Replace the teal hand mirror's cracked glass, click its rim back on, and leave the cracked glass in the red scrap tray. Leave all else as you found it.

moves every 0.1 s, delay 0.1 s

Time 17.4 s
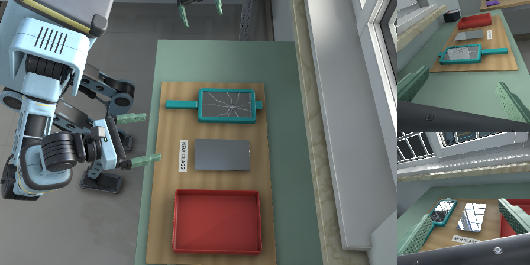C558 R473721381590527534535501406110e378769373 L503747507520536409409541496110e453780597

hold
B498498496
B493491487
B487483476
B481476466
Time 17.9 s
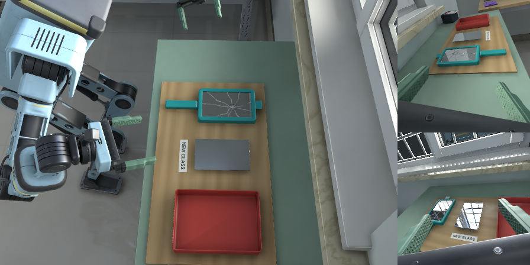C558 R468721377591527532533501406110e375769372 L501748502518536409409540498110e454780595

B477472460
B475471458
B477473460
B481477466
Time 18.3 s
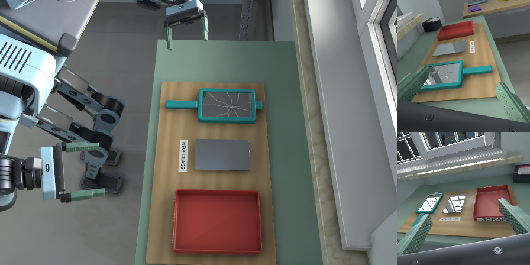C558 R440722357594527521521501402110e349769364 L489747477507536407409541509110e453780576

B486484475
B493492487
hold
hold
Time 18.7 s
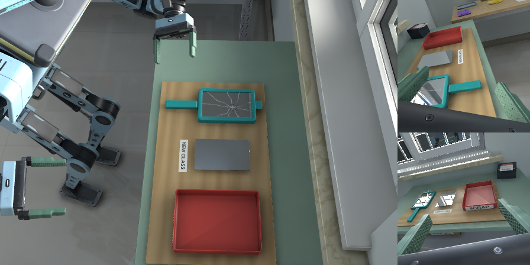C558 R425721348595526515515501401110e332770360 L481747465501536407410541515110e452780564

hold
hold
hold
hold
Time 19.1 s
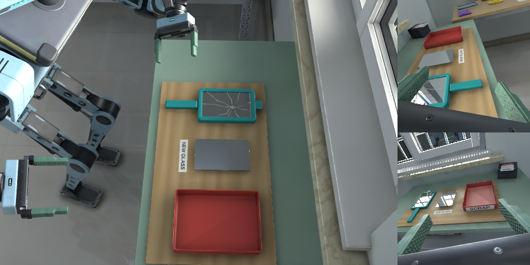C558 R426721349595527515515501401110e332769360 L482747465501536407410541515110e452780564

R502501501 L501499502
R510504505502497500500 L502490509501497503500
R519507510505495500500 L504481517503494507500
R528510516507493500500 L506472524504492510500
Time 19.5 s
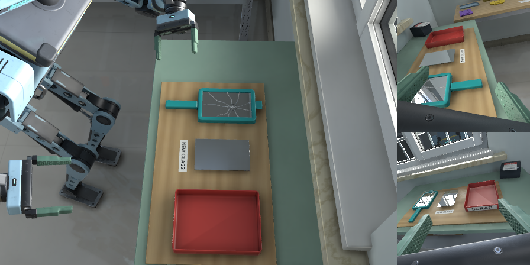C558 R429723350595526518518503402110e333769360 L483744468503538407408537512110e453779565

R534513521509491501500 L507466528504491512500
R536513524509490503500 L507465527505489513500
R535512526509491504500 L507466522505489513500
R533511529508491505500 L506468517505489512500
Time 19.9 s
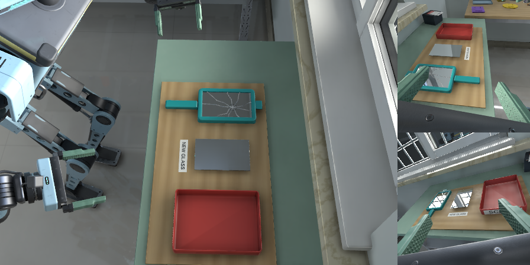C558 R444728359590526534531516406110e337767355 L486730479509545411402520500110e461768570

R531509532508492507500 L506470512505488512500
R528507535507493509500 L506473507505488512500
R525506536506493510500 L505476502505488512500
R520505535505494510500 L506480495505487511500
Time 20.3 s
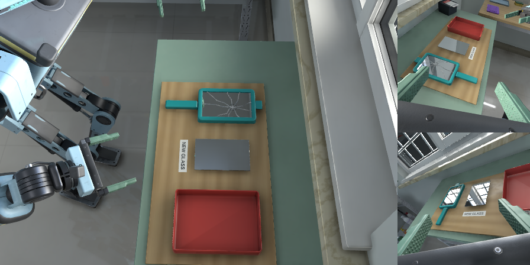C558 R457732374582531547538530413110e344757346 L488718484516554418402502482110e471754571

R515503532503496510500 L507484489505486510500
R511502527501497509500 L508490484505486509500
R508501523501498508500 L509495480505486509500
R506501522501499508500e523494495 L511501475505486508500
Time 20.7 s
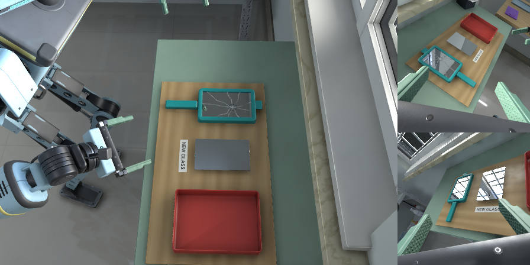C558 R463734386574541553538539416110e352740337 L492712479524563426408490462110e479741564

R506501523500499508500e531510499 L513505472505485507500e511479479
R507503527499499509500 L516511471505484506500e509481480
R508503532497499511500 L519515472505484506500
R508504538496500512500 L521520471505484506500
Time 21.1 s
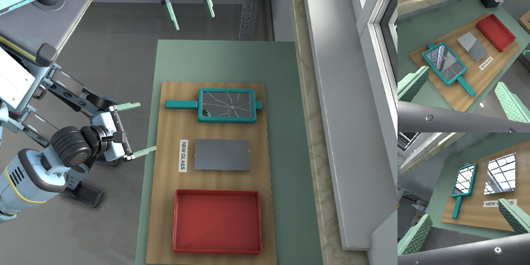C558 R466735397568550554533544417110e365741336 L498715467533572438421485440110e484732554

R508506541495501513500 L523524472505484505500
R508508541493502513500 L525527474505484503500
R509510541491503513500 L527529477505483503500
R511513539490504511500 L529532479505483503500
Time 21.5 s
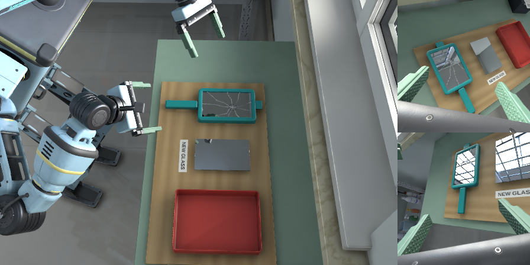C558 R470738415558567547522542412110e392744341 L509726455541579454439485422110e486731541

R513516537489504509500 L530533481505484502500
R515520534488505508500 L531534484505484502500
R517522532488506506500 L533535487505483502500
R519524529487506503500 L534537490505483502500
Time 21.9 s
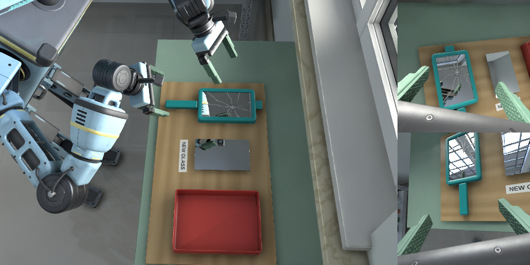C558 R477746431551581530510529405110e417742354 L522740447547584472462490408110e486732530

R521526526486506501500 L534537492505483501500
R523528523486505500500 L535537494505483501500
R523527520487505499500 L535536496504484501500
R519522514490504498500 L528528498503488501500
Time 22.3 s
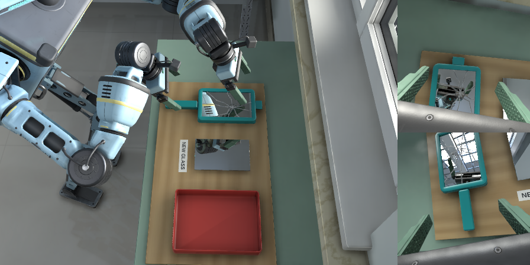C558 R487757441551586508501509400110e432741370 L537756444550586491487497401110e484733518

R513516509493503498500 L518519500502492500500
R506508504 L509509500501496500500
L503504500
R500500500
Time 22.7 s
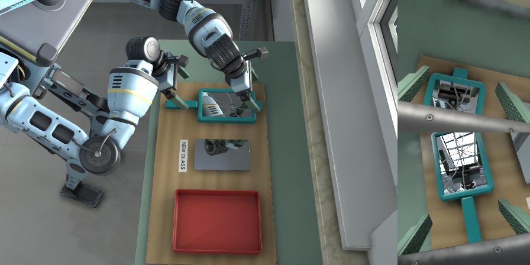C558 R492763445553585499497500400110e437741378 L544763444550587499498500400110e482732510

hold
R501502500500500500460 L501503501500500500460
R504512498500500499460 L506514501500500500460
R507523496500501499460 L511525502500500500460
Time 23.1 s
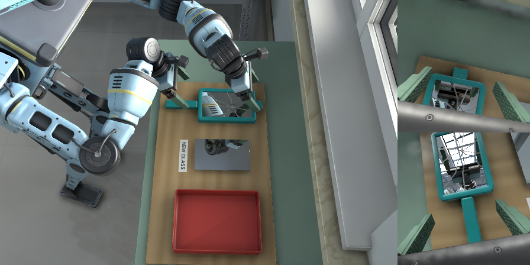C558 R492763445553585499498500400102e437741378 L544763444550587499498500400102e482732510

R508525495500501500468 L511528502500501499468
R507521497500501500500 L510526502
R504518499 L507521502
R503514499 L504515501
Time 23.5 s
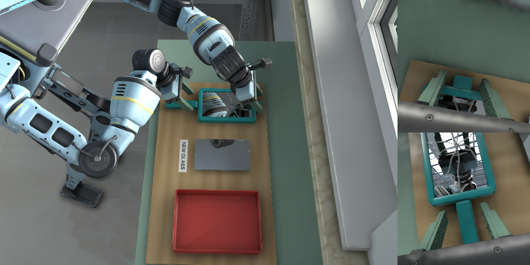C558 R495774443553585498496500400055e435746377 L549775445550586499497500400055e481737510

R502507500 L502508500
R501502500
R500500500 L500500500
hold
R500500500500500500460 L500500500500500500460
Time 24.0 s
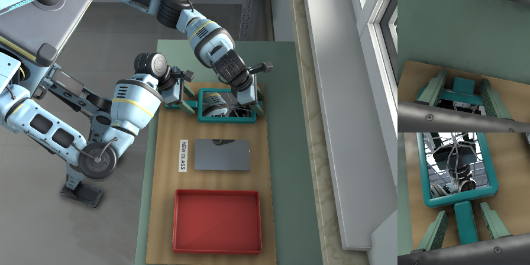C558 R496777443553585498496500400055e434748377 L550778445551586499497500400055e480738509

R500500500500500500460 L500500500500500500460
R500500500500500500460 L500500500500500500460
R500500500500500500460 L500500500500500500463
hold
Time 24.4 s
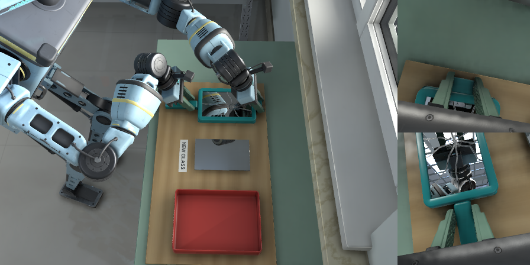C558 R496777443553585498496500400028e434748377 L550779445551586498497500400031e480738509

hold
R500501500
R500506500
R500512500
R500517500 L500498500500500499500
R500521500 L500496500500500498500
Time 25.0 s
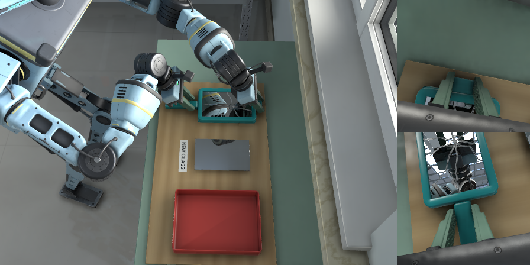C558 R496777443554584498496500400027e434748377 L550778445551586498497500400031e480738509

R500522500 L500494499500500497500
L500492498
L500490498500501497500e503494504
R500520499 L500488498500500498500e503490504
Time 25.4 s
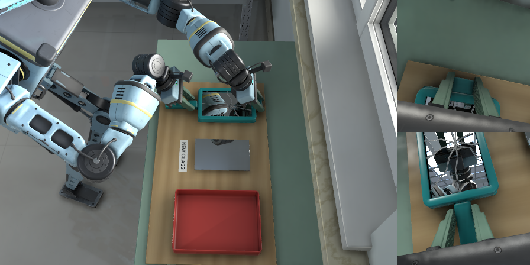C558 R496777443556583498497500400027e433749377 L550777445553585499497500400031e481738510

R500513499 L501493499500500502500
R500506499 L502494500500500505500
R500504499 L501495500
hold
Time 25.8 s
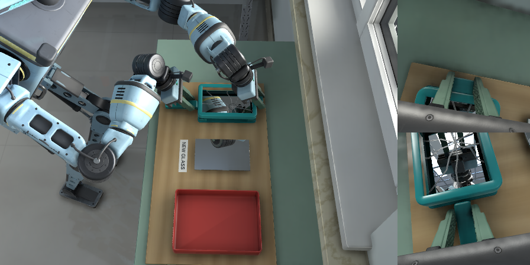C558 R496777443556583498497500400027e433749377 L550773445550586499497500400031e482734510

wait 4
L501501500
hold
L501501500
hold
hold
R500504499500501503540 L500495510
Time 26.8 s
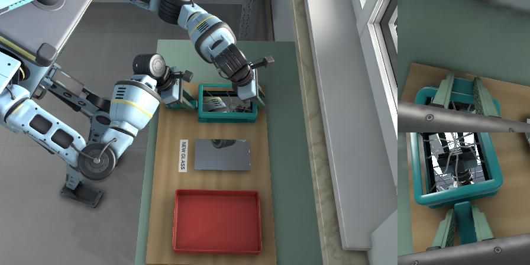C558 R496777443555583498497500400027e433749377 L550773445550586498497500400031e482734510

R500504499500501503540 L499490522
R500502500500500502540 L498492535500500500500
R500498500500500501540 L497497545
R500489500500500500540 L497499550
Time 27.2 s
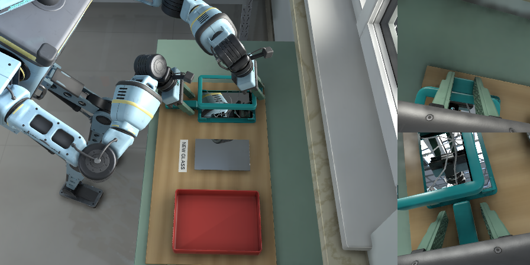C558 R496778443554584498496500400062e434749377 L550770453551586498497500400031e484735520

R500479500500500500534 L498500550500500500500
R503473500 L497500550500500499500
R509473500 L497500548
R522481500 L498500540
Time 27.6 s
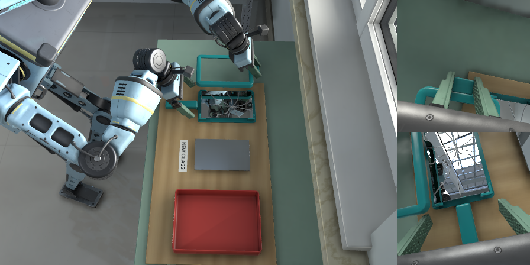C558 R496770443554584498496500400110e435745377 L548770475552585498497500400031e485739542

R535490500 L499500529
R544498499 L499500516
R546501499
R539502499
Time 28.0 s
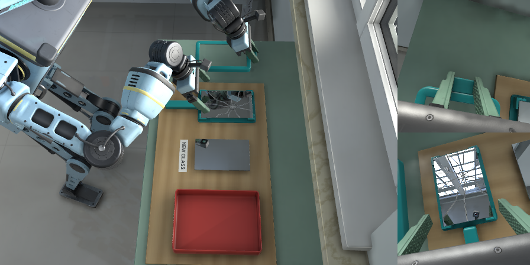C558 R510764442553585498496500400110e440740382 L547770489552585498497500400031e483740554

R529501499
R516500499
hold
hold
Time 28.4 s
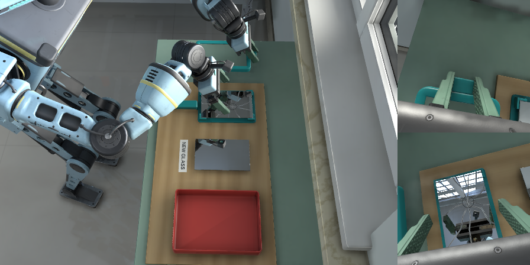C558 R523765442553585498496500400110e443737388 L547770489552586499497500400031e483740554

R500501500
R500503501
R501511501
R502519501500499500500
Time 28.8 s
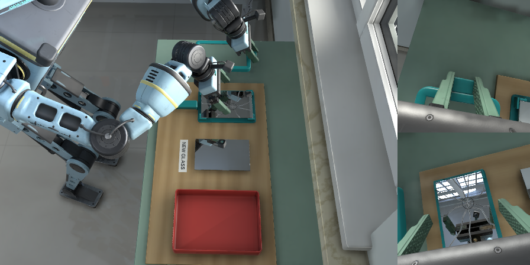C558 R523765442553584498496500400110e443737388 L547770489552586499497500400031e483740554

R503520501
R503515500
R502512501
R502511501
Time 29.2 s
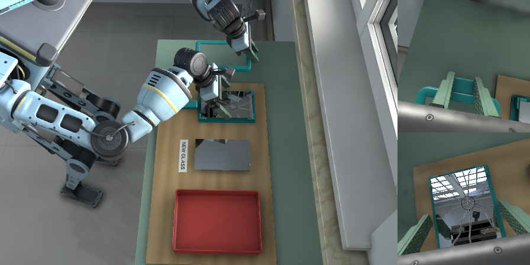C558 R524772442553585498497500400110e442741389 L547770489552586499497500400031e483740554

R502507500
hold
hold
hold
R500500500500500500496
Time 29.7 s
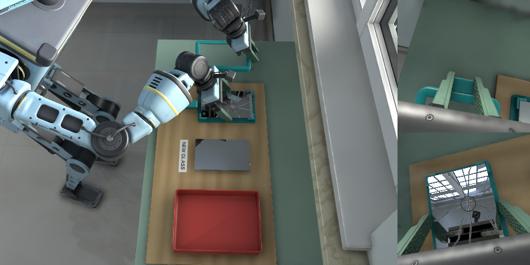C558 R525776442553584498497500400110e442742390 L547770489552586499497500400031e483740554

hold
R500500500500500500496
hold
R500500500500500500496
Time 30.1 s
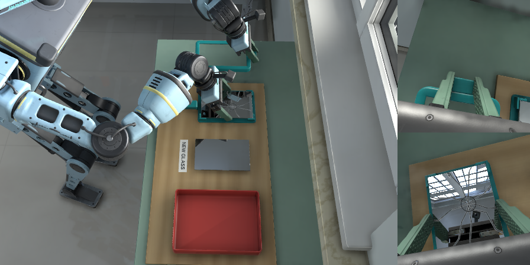C558 R525776442553584498497500400104e442742390 L547770489552586499497500400031e483740554

hold
R500496499
R500490499
R499485492 L500500500
R498484481
R497484468
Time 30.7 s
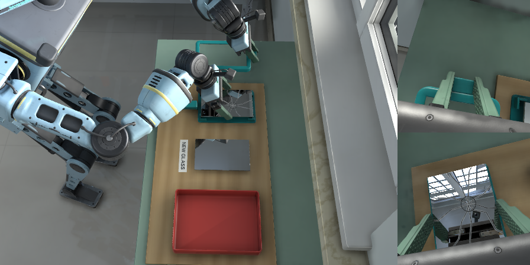C558 R525772441553584498497500400104e442741388 L547770489552586498497500400031e483740554

R496484456500500501500
R495486449
R495490447501500501500
R495495446
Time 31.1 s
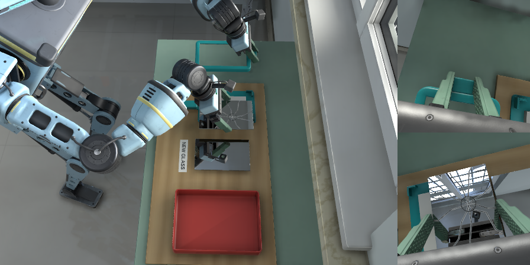C558 R523766423553585498497500400104e437738376 L547770489552586498497500400031e483740554

R495499446500500501500
R495500445
R496501445500501501500
R496500446e480494477
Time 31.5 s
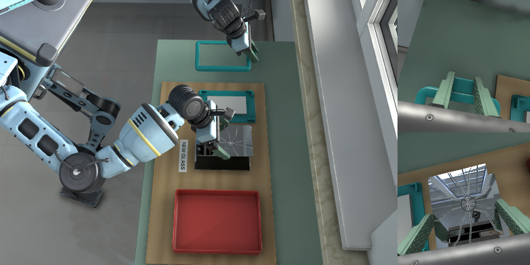C558 R520764399551586499497500400104e428738363 L547770489552586498497500400031e483740554

R495500446
R495499445499500501500
R495500446
R495500446
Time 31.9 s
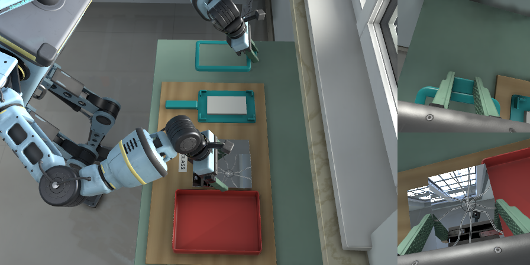C558 R518765378551586498497500400104e419735353 L547770489552586498497500400031e483740554

R495501446
R496500451500501500500
R496499460500501501500
R497499474
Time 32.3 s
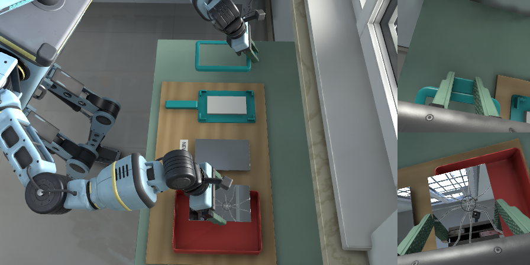C558 R515765352549587498496500400104e413734349 L547770489552586499497500400031e483740554

R499499489
hold
hold
hold
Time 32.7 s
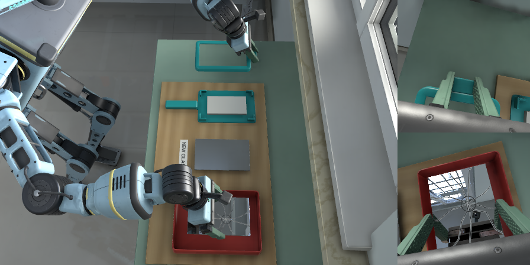C558 R514765345549587498496500400104e413733348 L547770489552586499497500400031e483740554

hold
R500511499
R500521499
R499523498
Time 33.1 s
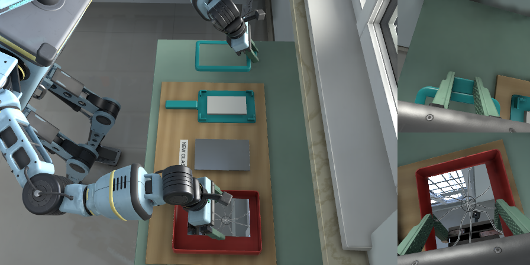C558 R514768345549587498496500400104e412734348 L547770489552586499497500400031e483740554

R499518498
R499514499
R500510500
R500506500
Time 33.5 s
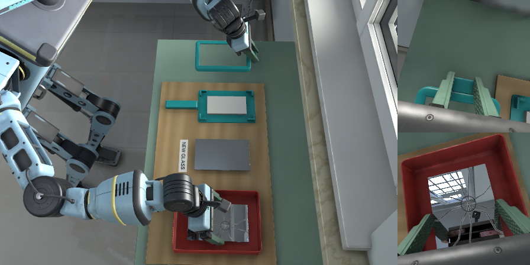C558 R514775344549587498496500400104e411737348 L547770489552586499497500400031e483740554

R500502500
hold
hold
R500500500501500500510
hold
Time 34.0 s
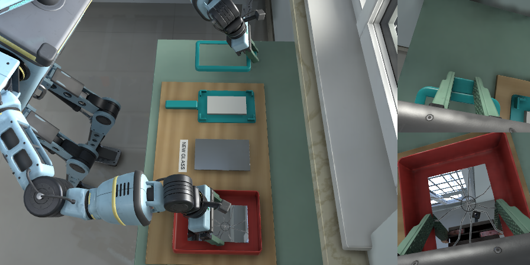C558 R514776344549587498496500400105e411738349 L547770489552586499497500400031e483740554

R500500500500500500500
hold
R500494500
R500481500
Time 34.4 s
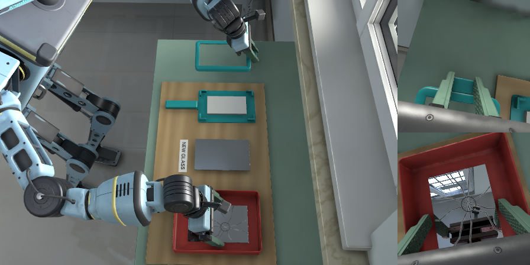C558 R514776344549587498496500400110e411738349 L547770489552586499497500400031e483740554

R500471503
R500468507
R501476519
R502489535500500499500
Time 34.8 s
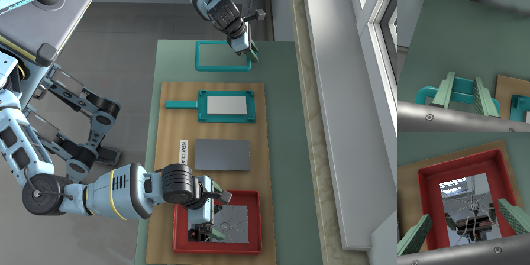C558 R514764347549587498496500400110e412734348 L547770489552586499497500400031e483740554

R503500547
R503503550500500499500
R503503551500500498500
R502503550
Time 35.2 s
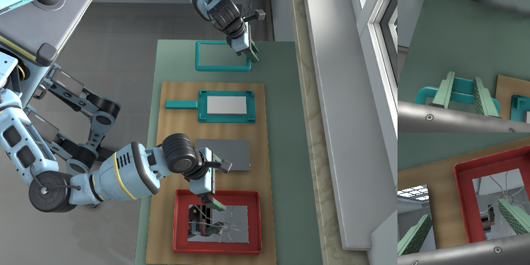C558 R516764367551586498496500400110e415735350 L547770489552586499497500400031e483740554

R502502550500500499500
R503502550500500499500
R502503545
R502502536500500499500
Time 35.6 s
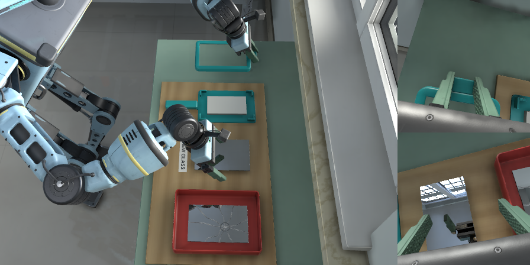C558 R517765389552585498495500400110e421737356 L547770489552586499497500400031e483740554

R501501523e507499507
R500501509
hold
R500500500
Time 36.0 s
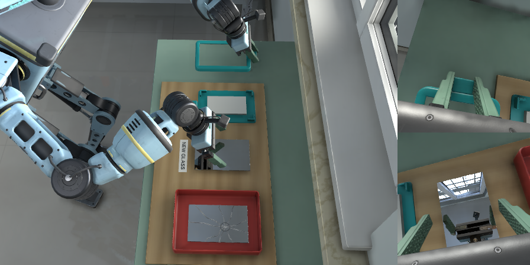C558 R518765397553585497495500400110e425738360 L547770489552586498497500400031e483739554

hold
R501506500
R501517500500499500500
R502522500
R502519499
